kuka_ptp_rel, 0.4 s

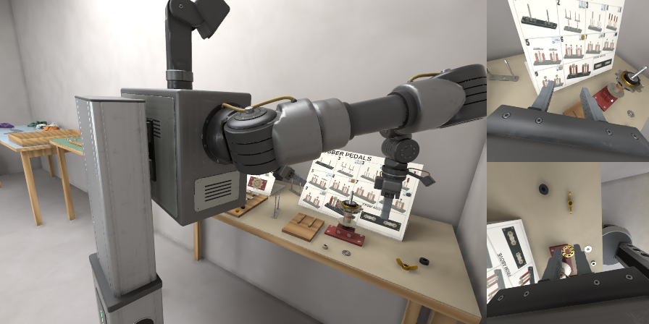R joints 110 39 -122 91 -71 15 33, 561 -360 150, 0 -1 -100, -96 -29 0, 24. L joints 41 13 -49 115 -40 -72 -105, 574 -24 161, 76 -42 -49, -48 -88 0, 50. Torso joints 773. Base. Camera -235 -571 488, 64 72 -27, 76 -65 5

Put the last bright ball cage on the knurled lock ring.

R: PTP_REL {A1 5.31, A2 -9.75, A3 0.34, A4 0.62, A5 0.25, A6 6.24, A7 -22.35}
R: GRIP(12.7)
L: PTP_REL {A1 0.03, A2 -0.07, A3 -0.04, A4 -0.03, A5 0.00, A6 -0.07, A7 -0.01}
